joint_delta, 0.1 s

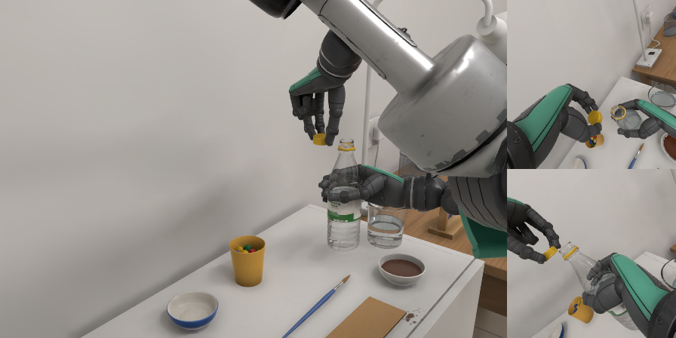R joints 60 4 -77 70 -124 1 -104, 518 279 158, -17 97 -17, 98 18 9, 20, tips 15 25 122, 20 64 124, 5 56 124, -12 63 120, -28 83 110. L joints -13 134 19 115 88 -51 73, 517 296 270, 1 0 -100, -94 -34 -1, 24, tips 16 -24 124, 24 -63 125, 7 -64 126, -10 -43 56, -22 -42 51. Torso joints 259. Camera -345 477 548, 93 -6 -36, -7 -100 -2

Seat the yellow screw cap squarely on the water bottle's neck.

R518454465428510467511485t503521495i500488497m500491495r500495498l500501500 L453535562481500426605484t501483496i499507498m499508497r500500500l501500500
